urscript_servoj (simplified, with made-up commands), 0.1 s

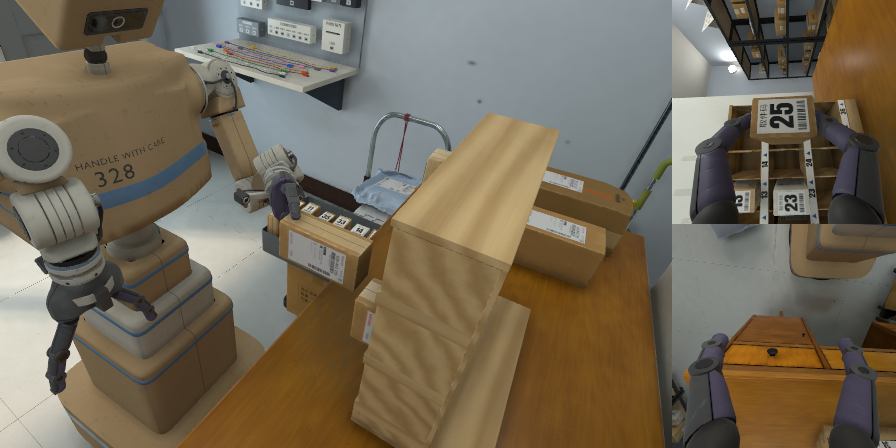R joints 125 42 -105 121 -84 22 76, 349 -280 406, 0 0 -100, 0 100 0, 126, tips 0 -74 146, 0 74 147. L joints 30 -4 -20 116 -36 -43 32, 505 -34 530, 70 -71 0, 0 1 -100, 62, tips 0 39 146, 0 -40 146. Torso joints 360. Base. Camera 786 -456 915, -36 73 -58, 86 50 8
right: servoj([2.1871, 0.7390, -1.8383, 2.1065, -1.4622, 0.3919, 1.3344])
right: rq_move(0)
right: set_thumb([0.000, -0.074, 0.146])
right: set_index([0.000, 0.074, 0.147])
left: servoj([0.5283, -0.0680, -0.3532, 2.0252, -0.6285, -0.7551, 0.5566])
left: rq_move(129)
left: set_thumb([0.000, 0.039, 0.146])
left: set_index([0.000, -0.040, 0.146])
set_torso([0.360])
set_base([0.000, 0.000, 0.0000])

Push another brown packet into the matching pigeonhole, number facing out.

right: servoj([2.1870, 0.7398, -1.8386, 2.1062, -1.4620, 0.3917, 1.3333])
left: servoj([0.5311, -0.0672, -0.3513, 2.0166, -0.6274, -0.7478, 0.5539])
left: rq_move(159)
left: set_thumb([0.000, 0.006, 0.136])
left: set_index([0.000, 0.008, 0.128])
set_base([0.000, 0.000, 0.0001])
